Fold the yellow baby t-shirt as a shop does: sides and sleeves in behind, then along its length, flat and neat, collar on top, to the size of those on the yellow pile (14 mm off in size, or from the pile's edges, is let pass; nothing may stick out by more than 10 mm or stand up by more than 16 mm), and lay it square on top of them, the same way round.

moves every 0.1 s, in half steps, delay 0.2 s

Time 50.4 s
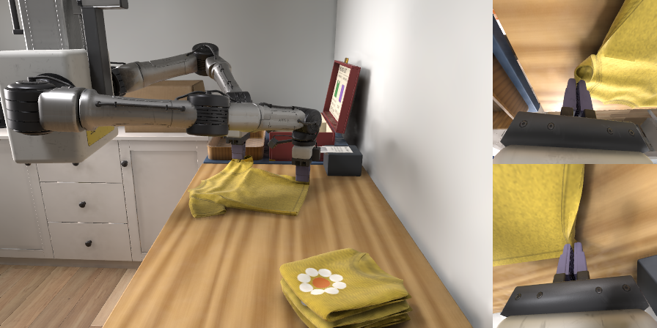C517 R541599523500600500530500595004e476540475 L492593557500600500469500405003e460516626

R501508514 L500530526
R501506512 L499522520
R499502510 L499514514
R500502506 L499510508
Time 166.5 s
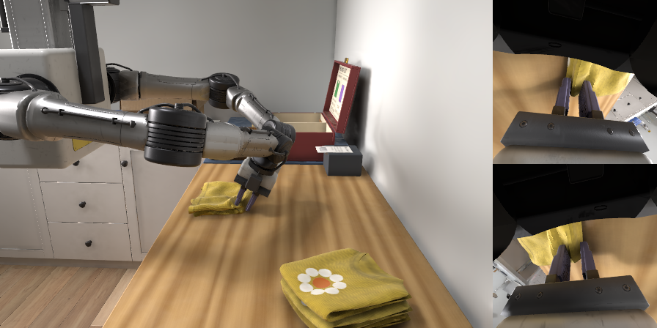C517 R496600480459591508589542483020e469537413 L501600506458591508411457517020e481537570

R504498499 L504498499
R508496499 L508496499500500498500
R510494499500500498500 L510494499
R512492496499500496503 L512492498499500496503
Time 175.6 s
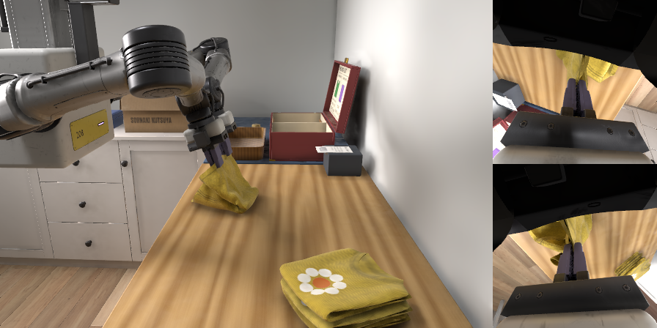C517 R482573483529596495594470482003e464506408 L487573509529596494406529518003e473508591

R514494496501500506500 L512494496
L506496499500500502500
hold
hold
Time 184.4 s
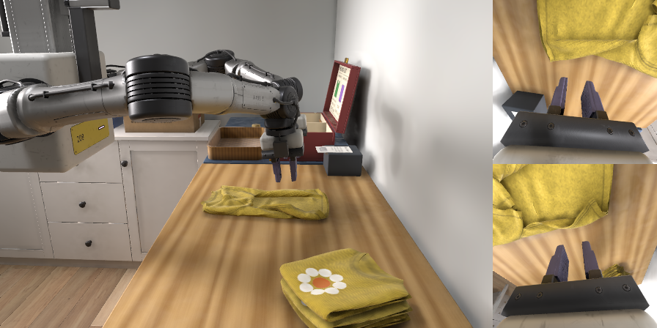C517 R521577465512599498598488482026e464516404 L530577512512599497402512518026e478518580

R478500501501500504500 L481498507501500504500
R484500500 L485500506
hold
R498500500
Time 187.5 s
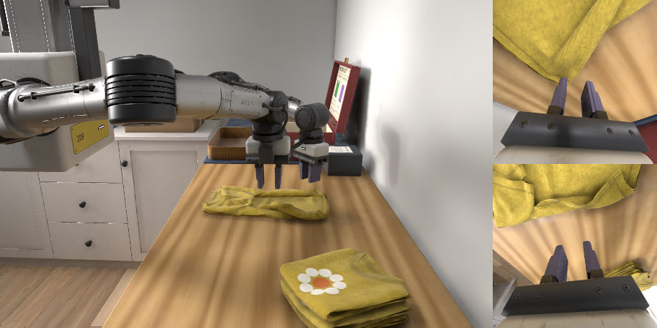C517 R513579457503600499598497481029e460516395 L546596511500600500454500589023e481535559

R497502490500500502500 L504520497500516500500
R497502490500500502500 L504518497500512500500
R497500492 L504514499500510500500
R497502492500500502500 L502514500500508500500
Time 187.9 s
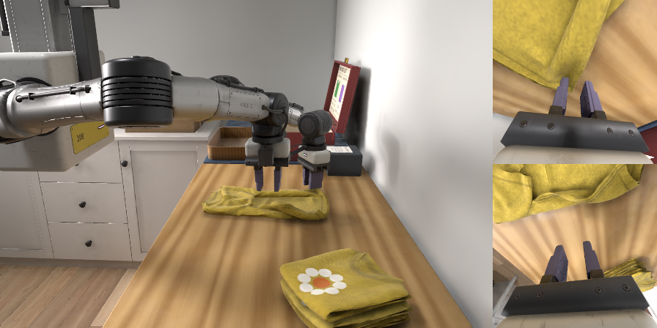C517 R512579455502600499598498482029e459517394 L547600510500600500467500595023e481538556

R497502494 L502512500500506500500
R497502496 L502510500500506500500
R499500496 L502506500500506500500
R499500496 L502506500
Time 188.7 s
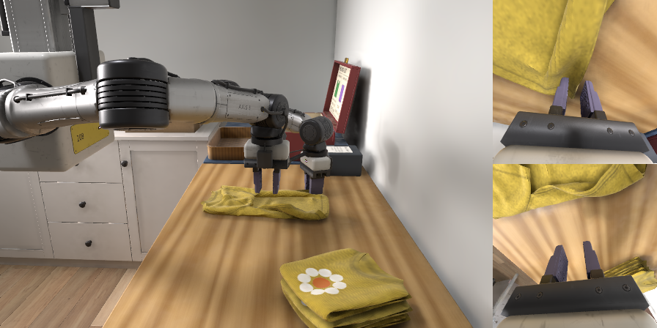C517 R511579453500600500598500481029e458517392 L548604510500600500476500597023e481541554

hold
L498504500500500500496
hold
hold
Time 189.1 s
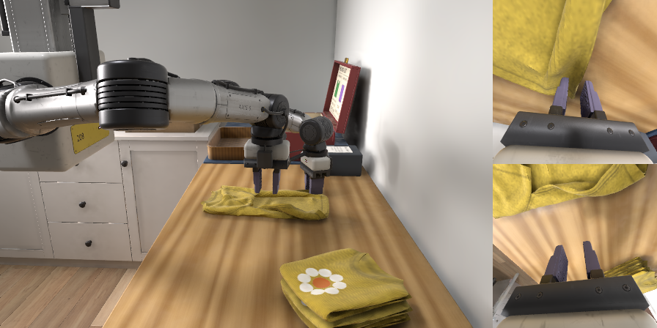C517 R511579452500600500598500481029e458517392 L548604510500600500477500597023e481541554

L500504498
hold
L498504500
L498504500500500500496
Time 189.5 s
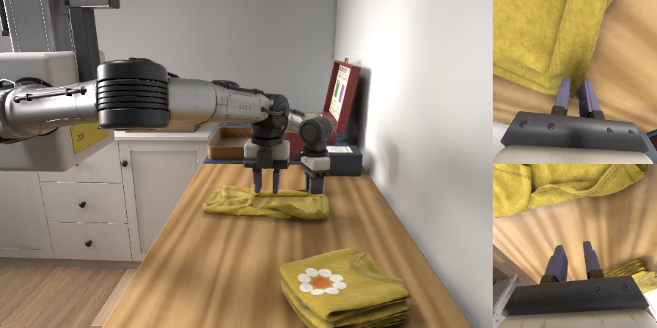C517 R511579452500600500598500481029e458517392 L548604510500600500477500597019e481541554

L500504498
L499504496500500500494
L499504496
L499504496502500500497
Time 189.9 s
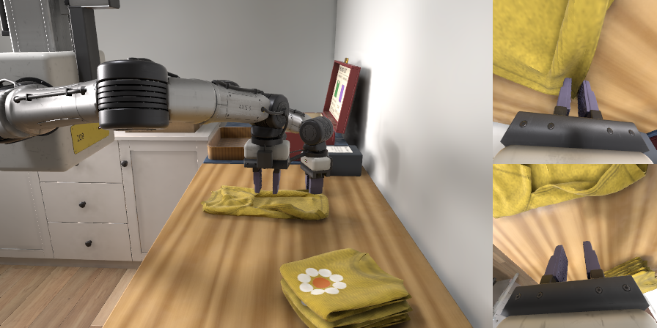C517 R511579452500600500598500481029e458517392 L548604509500600500477500597009e481541553

L499504496
L499504494500500500504
L499504494
L499504494500500502495
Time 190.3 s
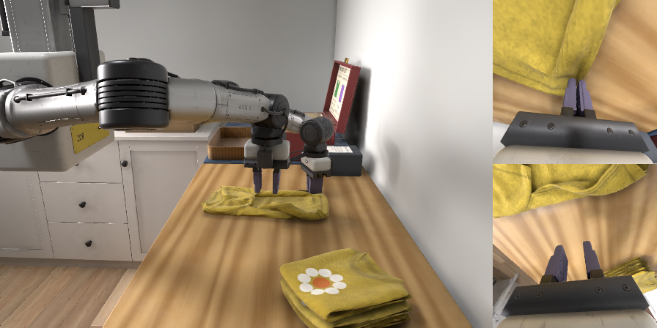C517 R511579453500600500598500482029e458517392 L548604509500600500477500597003e481541552

L499504496
L501504494500500500500
hold
hold
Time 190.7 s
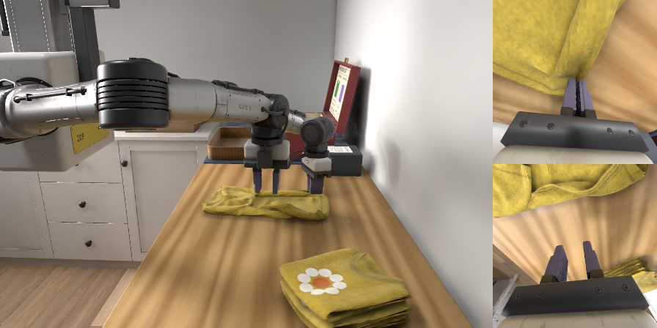C517 R511579452500600500598500481029e458517392 L548604508500600500477500597002e481542550

L498504500
hold
hold
hold
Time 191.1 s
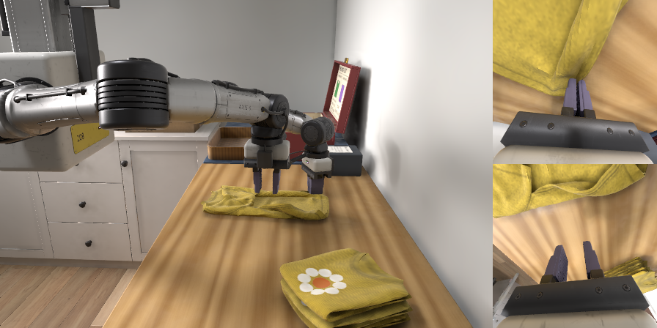C517 R511579453500600500598500481029e458517392 L548604507500600500477500597002e481542550

L498500500
L500498500500502500500
L500496500
L500494498500502500500
L502490500500502500500
L502488500500504498500
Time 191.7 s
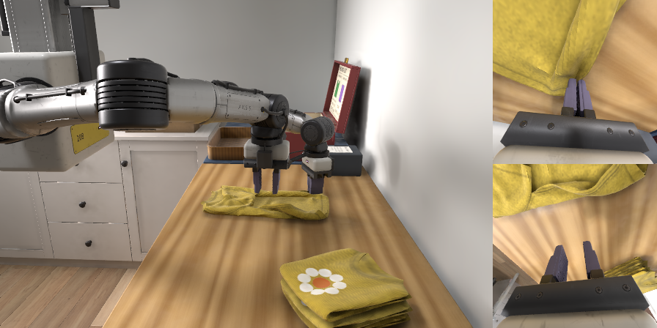C517 R511579452500600500598500481029e458517392 L548603507500600500478500598002e481541551

L502486498502504498500
L502484498502506498500
L501480496502508498500
L503476492503512495500
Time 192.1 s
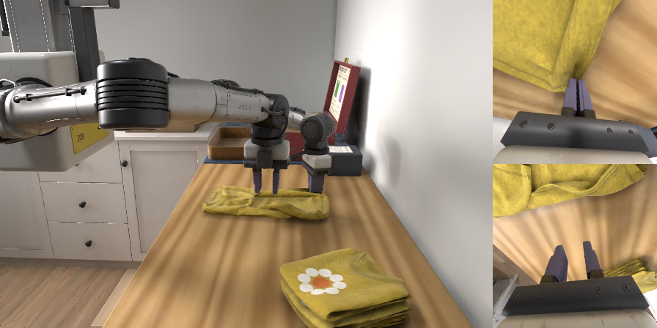C517 R511579453500600500598500481029e458517392 L549601507501600500480500598002e481539551

L502474484507516491500
L500478476508520489500
L502482471508520489500
L502492469509520491500
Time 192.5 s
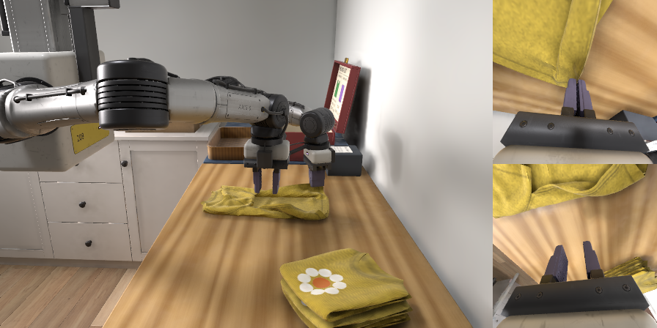C517 R511579453500600500598500481029e458517392 L549596505506600503490497599002e481536550

L502502471509518491500e498492472
L500510472509518491500
L500512474507516491500
R500500500 L501512478507512493500
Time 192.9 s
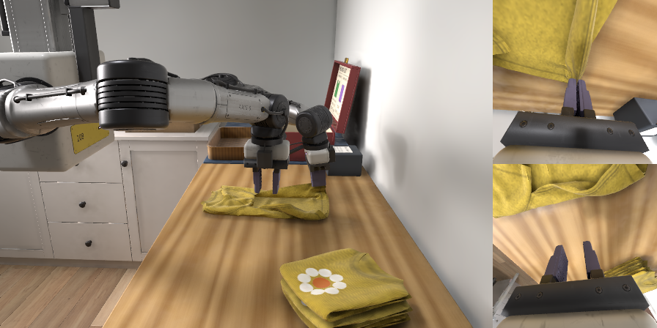C517 R511579452500600500598500481029e458517392 L549595498514599508503491600002e480535545

L501512482505508493500
L500512486505506495500
L498514488504506497500
L499512492504506497500
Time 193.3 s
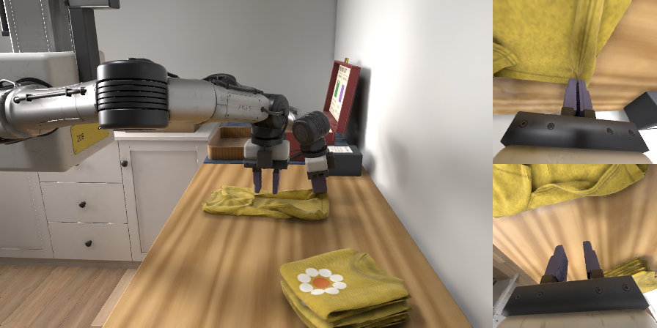C517 R511579452500600500598500482029e458517392 L550597494520597511511486598002e480536541

L499510494
L499508494502502498500
L499508496502502498500
L499506496
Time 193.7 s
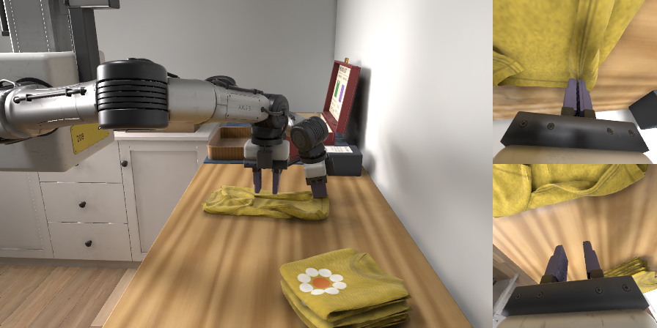C517 R511579452500600500598500482029e458517392 L549600492522597513514484598002e479537539

hold
hold
hold
L500504500500502502500
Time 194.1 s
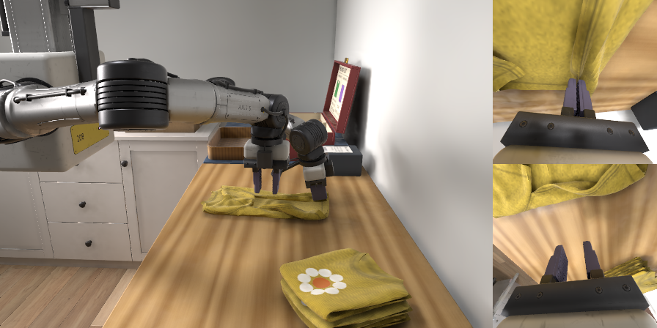C517 R511579452500600500598500481029e458517392 L549601492523596513514483598002e479538539

L500506498501502504511
L499504494497502507500
L499500494491502509500
L499500494487502510500
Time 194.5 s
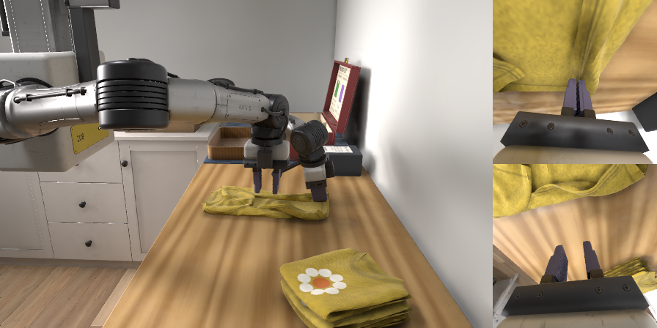C517 R511579452500600500598500481029e458517392 L549601491521597512516484598004e479539537

L499502494487502508500
L499502494491502505500
L499500496494500503500
L499500496496500503500
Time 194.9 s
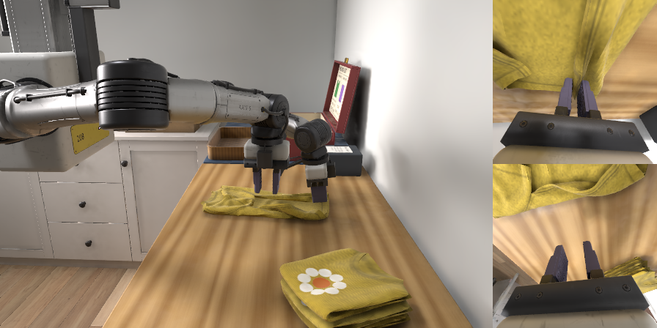C517 R511579452500600500598500481029e458517392 L549602490515599504518493598013e479540537

L499500496496500503500
L499502494494502503500
L499502494492502503500
L499502494490500503500
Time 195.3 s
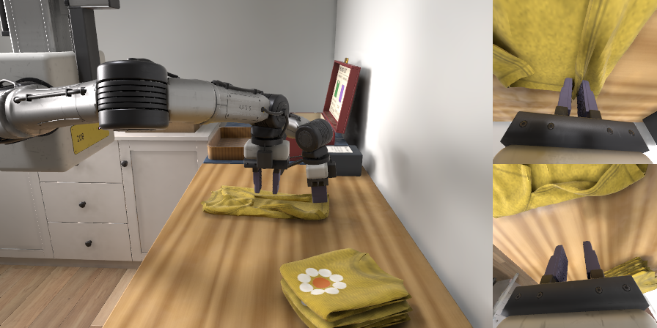C517 R511579452500600500598500481029e458517392 L549602489513599501518497598013e478541537

L499500492488500504500
L499500490489502506500
L499500490487502506500
L496500488483502507500
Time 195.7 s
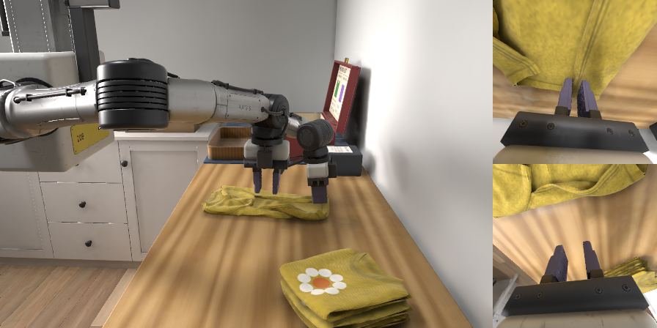C517 R511579453500600500598500482029e458517392 L549602487510599493519505598013e479542537

L496496488481500509503
L494488489477498509500
L492482485473496510507
L490480487471494508500
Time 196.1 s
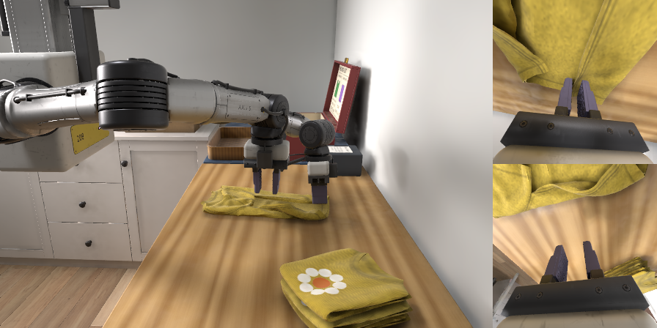C517 R511579452500600500598500482029e458517392 L548601485504598480518519596013e479543539

L486482486471492508512e507500549
L477484481471488508500
L470488476473488508504
L466492475475488510500
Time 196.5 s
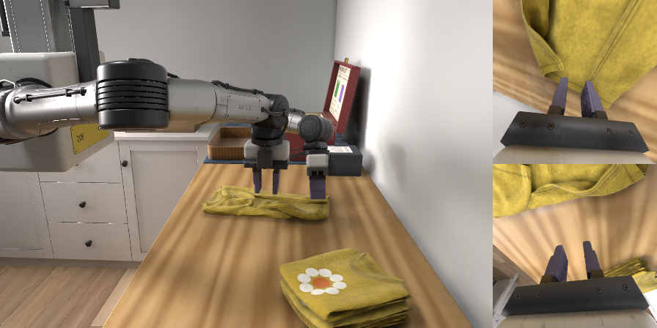C517 R511580452500600500598500481029e458518392 L545597482500592460511540591025e480544550

L468494474477488507500
L474498477480490505500
L481504483484492502503
L486506488486494502500
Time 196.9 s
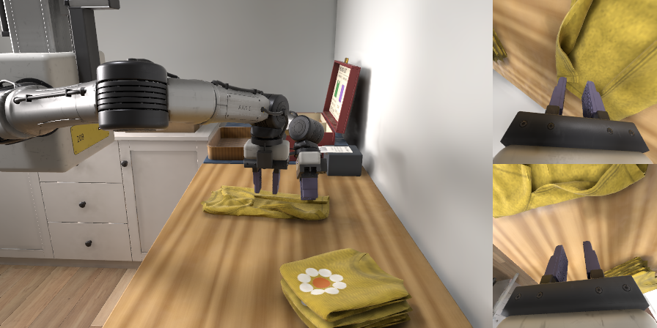C517 R511579452500600500598500481029e458518392 L538596476500584446501554584029e480547558

L488506490490494499500
L491508491492496499500
L495510493494496499500
L497510494494496501500
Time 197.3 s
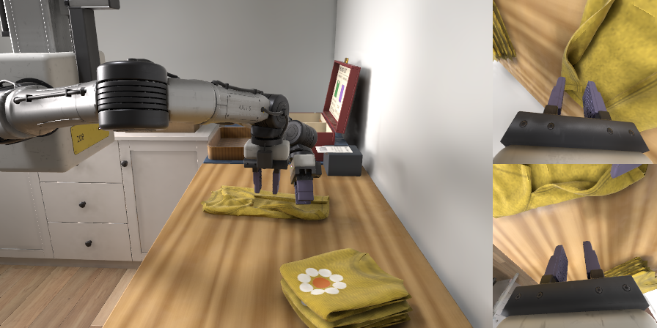C517 R511579452500600500598500481029e458518392 L536597474502579439498561579032e480550562

L497506494494498501500
L495506497496498501500
L497504496
hold
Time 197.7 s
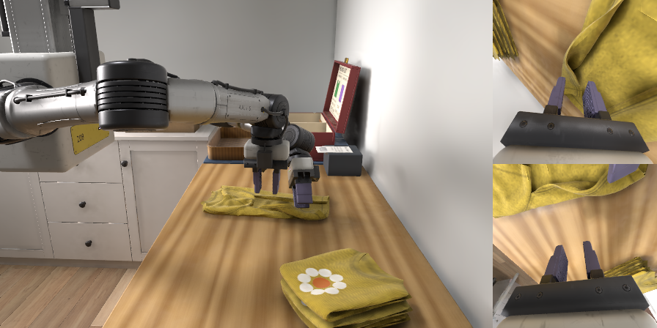C517 R511579452500600500598500481029e458518392 L535598473503577436496564577032e479552563

hold
L500500500
hold
L500500500498500500500
L500500500499498506500
L498502498498496514500
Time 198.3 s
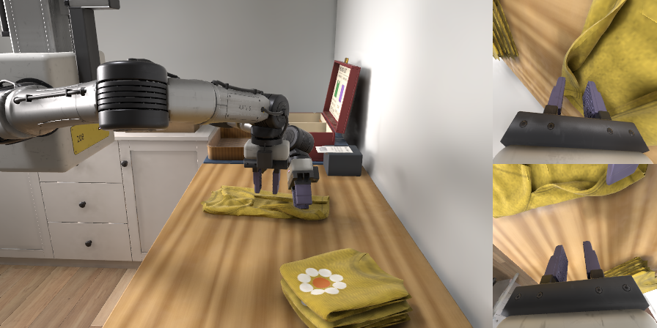C517 R511579452500600500598500481029e458518392 L535599473503577436495564577032e479553563

L497500494499498520500
L497500492499500522500
L497500490499500520500
L494500489498500516500
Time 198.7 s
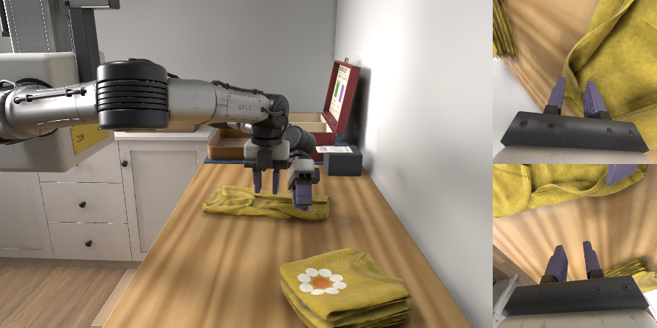C517 R511579452500600500598500482029e458518392 L534599472496576435487564576032e479554559

L495500491500500512500
L497500490499500506494e500494486
L499500494
L499498496500500500488
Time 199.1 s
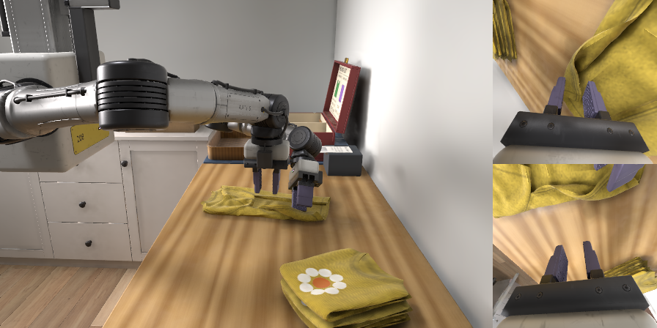C517 R511579452500600500598500481029e458517392 L533599470488575435480563576032e479554554

L498500500
L498502502500500500492
L499504506
L499504506500500500495
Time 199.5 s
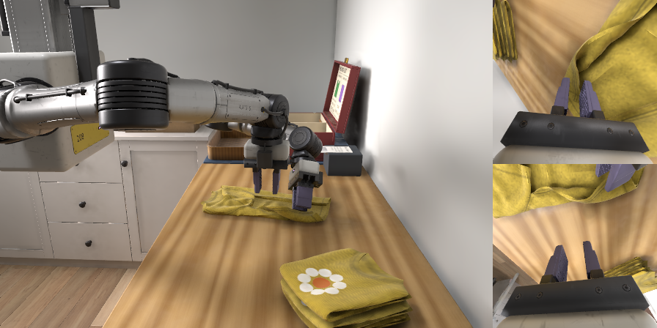C517 R511579452500600500598500481029e458517392 L533599469488575435480563575016e479553554

L499504506
L499504506500500500491
hold
L499502504
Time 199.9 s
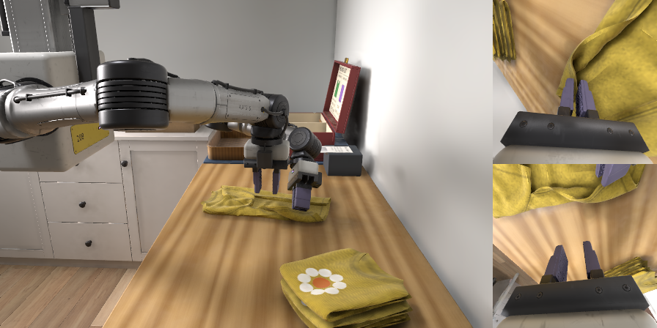C517 R511579452500600500598500482029e458517392 L533600471488575435480563575004e479554556

L499502504
L499504506
hold
hold
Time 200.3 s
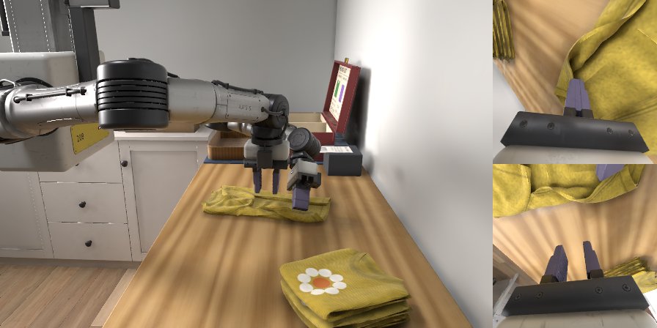C517 R511579452500600500598500481029e458517392 L533600472488575435480563575000e479554557

hold
L500498500502500500500
L500496500504498499510
L500494500504498499506
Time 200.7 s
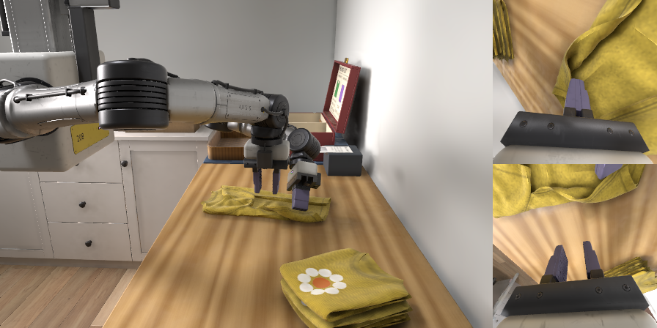C517 R511579452500600500598500481029e458517392 L533600472488575435480562576000e479554557

L500494502506500497507
L500494502508500497500
L502492502510500497500
L502492502512498496500
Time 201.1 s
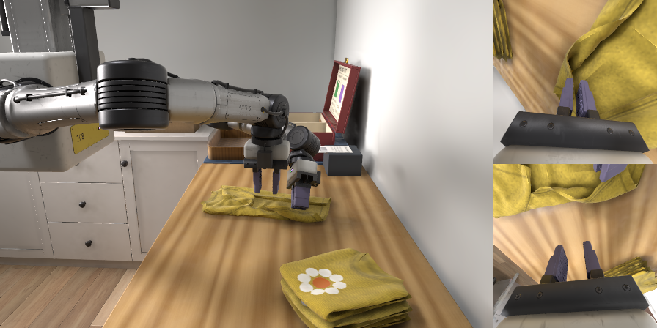C517 R511579452500600500598500481029e458517392 L533599472489578438481559578010e479552557

L502490502514498496508
L502490502515498494500
L502490502519498493505
L502492500525496494500
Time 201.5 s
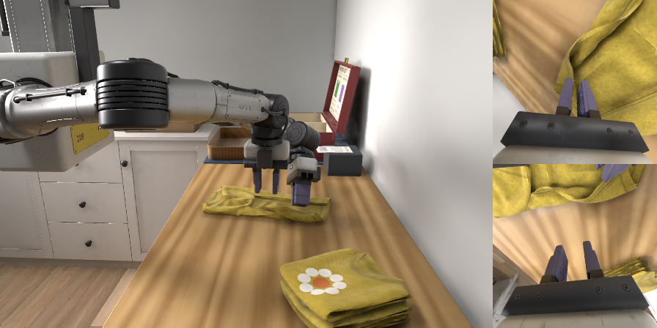C517 R511579452500600500598500481029e458517392 L533597473493584446482553583012e480548556

L504492497532494495505
L507494493533494493500e502458447
L508494489535494493505
L506494489538494495500
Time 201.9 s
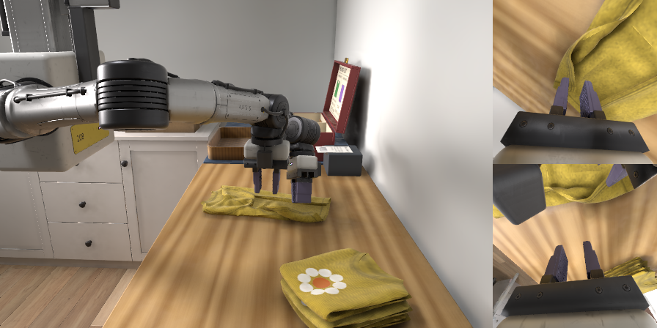C517 R511580452500600500598500481029e458517392 L534596472498593464480535592022e481541549

L505496491538492495500
L503506493530494498500
L501514496520494501500
L500520498517496504500
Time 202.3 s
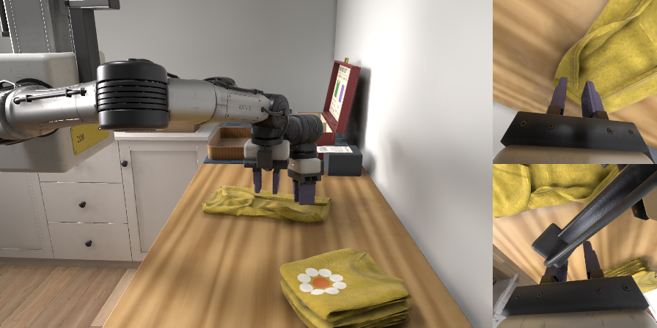C517 R511579452500600500598500481029e458518392 L535595470503599488477512596027e478537534

L500520500515496504500
L498518498510498503500
L498516500
L500514500502500500500
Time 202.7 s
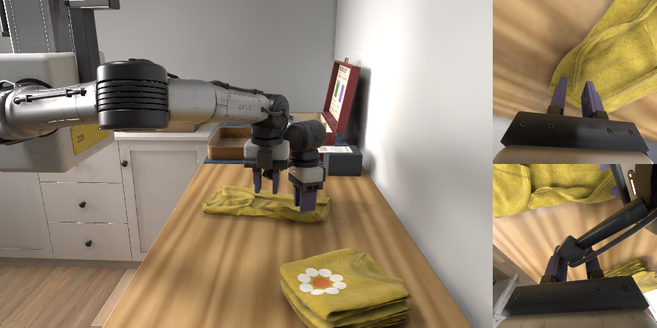C517 R511579452500600500598500481029e458518392 L535599470500600498474502596027e475540524

L502512502
L500510500502500500500
L500508500
L500506500
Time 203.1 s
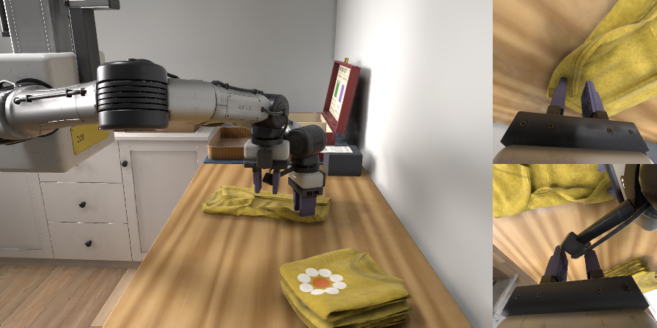C517 R511579452500600500598500482029e458518392 L535602470500600499474501596027e474542523

L500506500
hold
L500504500500500502500
hold
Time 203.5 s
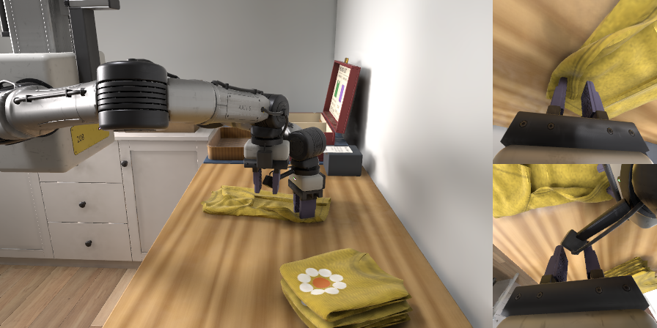C517 R511579452500600500598500481029e458518392 L535603470500600500474500596027e474542522

hold
hold
L500500500500500500494
L500502500
hold
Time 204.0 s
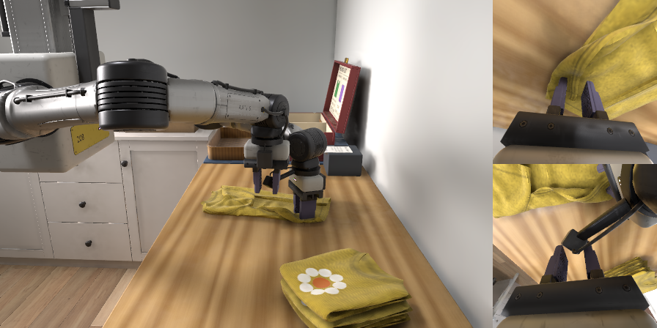C517 R511579452500600500598500481029e458518392 L535603470500600500474500596027e473543521

hold
L500502500502500500497
hold
L499502496500500500495
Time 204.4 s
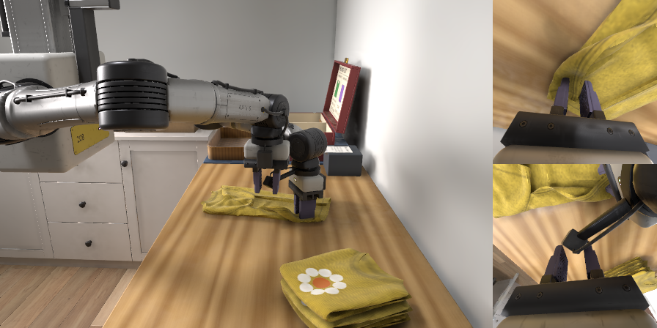C517 R511579452500600500598500481029e458518392 L535603470500600500474500596018e473543520

hold
L499502496500500500497
L499500494
L501502494500500500497
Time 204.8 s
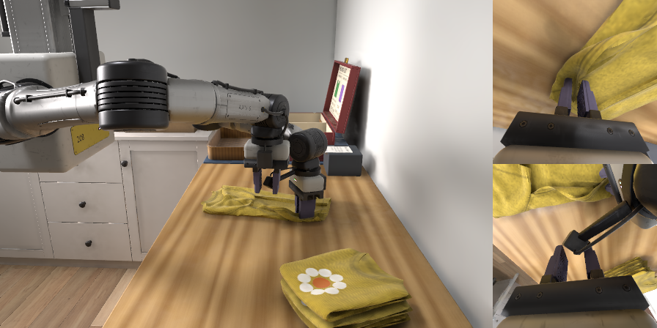C517 R511579452500600500598500482029e458518392 L535603470500600500474500596011e472543519

L501502494
L499502496500500500497
L499502496
L499502496e484504474
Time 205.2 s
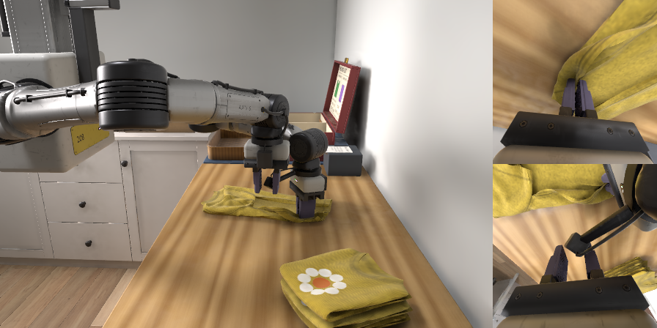C517 R511579452500600500598500481029e458518392 L536603468500600500474500596004e470544515

L495504495e486508472
L497502496e487506482
L500502498
hold
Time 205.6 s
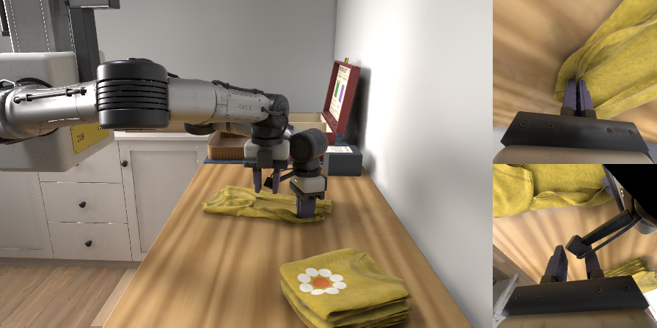C517 R511579452500600500598500482029e458517392 L536603467500600500474500597003e467545510

hold
L500502500500500500510
L500502502500500500514
Le511498517
L501502504500500500516
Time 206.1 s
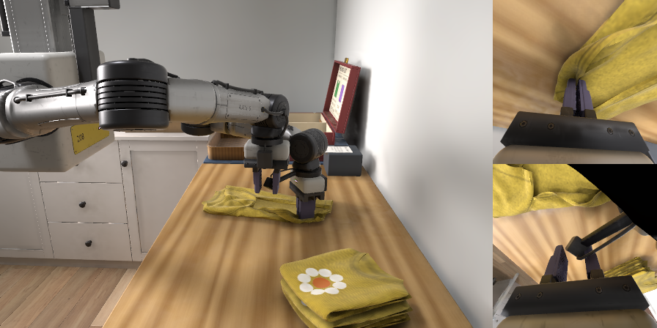C517 R511579452500600500598500482029e458517392 L536603467500600500474500597003e467545510

L501500508
L499500506500500500504
L497500508
L497502507
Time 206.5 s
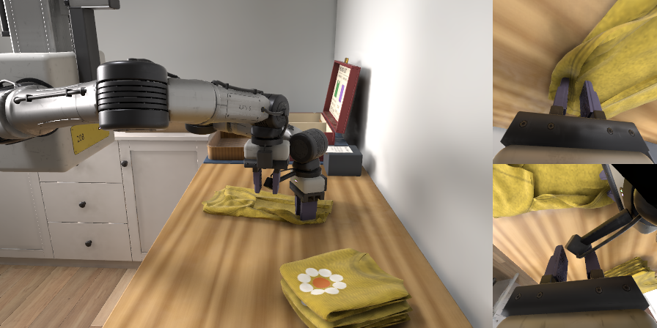C517 R511579452500600500598500481029e458518392 L536603468500600500474500597026e470544516

L499502506
L499502504
hold
hold
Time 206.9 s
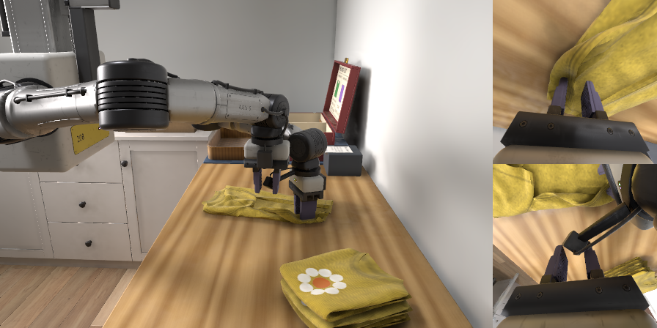C517 R511579452500600500598500481029e458517392 L535603470500600500474500597026e472543520

hold
hold
R500500500500498500500 L498496502
R500500500500496500500 L498492502
R500500500500494500500 L500484502
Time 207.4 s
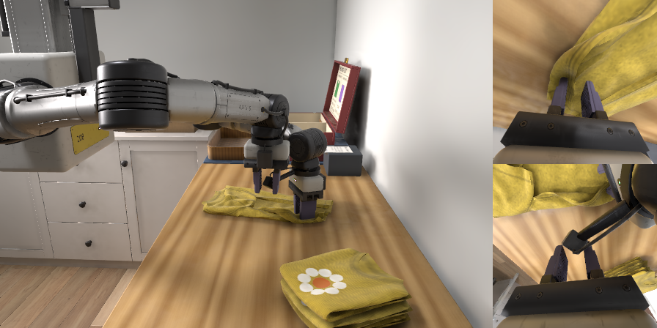C517 R511579452500600500598500482029e458518392 L535603470500600500474500597026e473543521

R500500500500490500500 L500474500
R500500500500484500500 L500464498
R500500500500480500500 L500460500500496500500
R500500500500478500500 L499466504502484502500
